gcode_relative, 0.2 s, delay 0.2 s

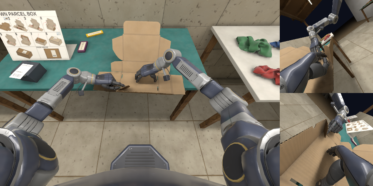R 552 -40 795, 12 1 -99, 1 100 2, 96, tips 15 -11 123, 21 106 124, 4 106 125, -13 107 122, -28 104 103. L 499 149 784, 5 -47 -88, -10 87 -47, 0, tips 33 -78 95, 29 -110 121, 5 -40 64, -10 -37 58, -22 -37 55. Base. Head 0 58. Camera 101 1 1367, 53 0 -85, 0 -100 0

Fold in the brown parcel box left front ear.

T1 G91 G1 X0.0 Y0.0 Z0.0 A0.0 B0.0 C0.0 S86.8
T1 M100 (middle) -1.0 0.3 0.4
T2 G91 G1 X5.7 Y25.2 Z7.8
T2 M100 (index) -0.4 0.7 0.9
